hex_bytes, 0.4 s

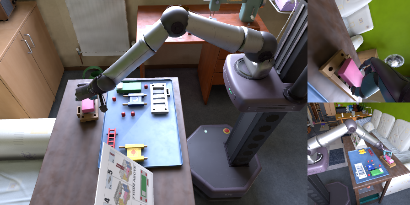R -325 812 689, -12 87 48, -98 -3 -18, 33, tips 15 14 124, 15 80 125, 6 45 62, -10 42 56, -22 42 51. Base. Camera 872, -1 77 63, 100 1 0

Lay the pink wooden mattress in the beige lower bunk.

85180188B82381180ECF3800800800800800800800800800800800800800800800800800800
